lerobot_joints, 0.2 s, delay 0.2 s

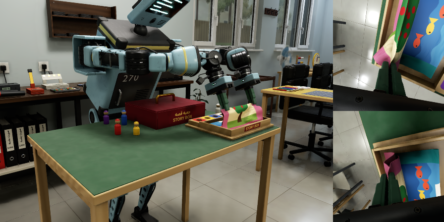R joints 117 -2 -87 67 62 -83 -19, 630 68 108, 42 0 -91, -91 1 -42, 3. L joints 118 48 -89 96 70 -73 -39, 632 270 110, 42 0 -91, -91 1 -42, 3. Torso joints 359. Base. Camera 1279 -818 343, -73 64 -23, 65 76 1
{"right_j1.pos": 116.8, "right_j2.pos": -2.5, "right_j3.pos": -86.8, "right_j4.pos": 66.5, "right_j5.pos": 62.0, "right_j6.pos": -82.5, "right_j7.pos": -19.4, "right_grip.pos": 2, "left_j1.pos": 118.4, "left_j2.pos": 48.1, "left_j3.pos": -89.2, "left_j4.pos": 96.3, "left_j5.pos": 69.5, "left_j6.pos": -72.9, "left_j7.pos": -39.2, "left_grip.pos": 3, "t1.pos": 359.3, "forward.pos": 0.0, "left.pos": 0.0, "turn_left.pos": 0.0}

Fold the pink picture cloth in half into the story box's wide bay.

{"right_j1.pos": 113.7, "right_j2.pos": 0.0, "right_j3.pos": -90.3, "right_j4.pos": 76.0, "right_j5.pos": 60.6, "right_j6.pos": -82.8, "right_j7.pos": -11.9, "right_grip.pos": 5, "left_j1.pos": 115.6, "left_j2.pos": 52.2, "left_j3.pos": -92.5, "left_j4.pos": 104.8, "left_j5.pos": 66.2, "left_j6.pos": -70.9, "left_j7.pos": -33.3, "left_grip.pos": 5, "t1.pos": 359.3, "forward.pos": 0.0, "left.pos": -0.2, "turn_left.pos": 0.0}
